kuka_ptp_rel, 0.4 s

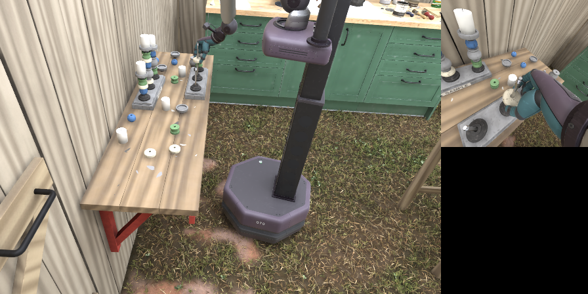R joints 2 60 -12 124 -6 -47 52, 482 -72 950, 26 31 -91, 75 -66 -1, 26, tips 15 18 124, 15 73 125, 7 45 63, -10 42 56, -22 42 51. Torso joints 889. Base. Camera 32 1362 1625, 16 -75 -64, -97 -25 6

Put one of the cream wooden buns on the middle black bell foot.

PTP_REL {A1 0.72, A2 9.29, A3 1.34, A4 -5.62, A5 2.05, A6 -3.60, A7 -0.76}
GRIP(11.0)
SET_thumb({thumb_x -1.2, thumb_y -1.8, thumb_z 0.9})
SET_index({index_x -0.8, index_y 2.1, index_z 0.5})
